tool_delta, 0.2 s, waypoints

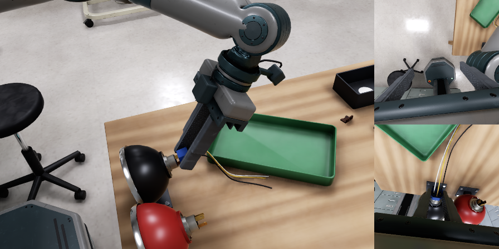R -40 470 425, -50 86 -14, 27 0 -96, 29. L -248 166 765, 0 100 0, 42 0 -91, 128. Camera 563, -5 68 73, 100 8 0

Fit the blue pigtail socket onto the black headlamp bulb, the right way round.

R492499510500497500490 L500500500500500500500
